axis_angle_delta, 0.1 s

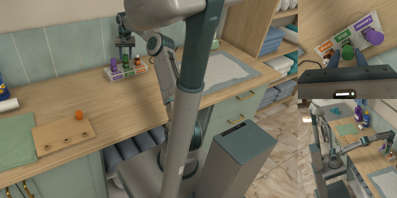R 740 -109 110, 0 0 -100, 44 90 0, 41. Base. Camera -323 397 778, 64 -41 -64, -51 -86 4

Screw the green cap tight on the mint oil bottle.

position: 0.0 0.0 0.0; rotation: -0.04 0.05 -1.00 0.4; gripper: 0.4
base: 0.0 0.0 0.0
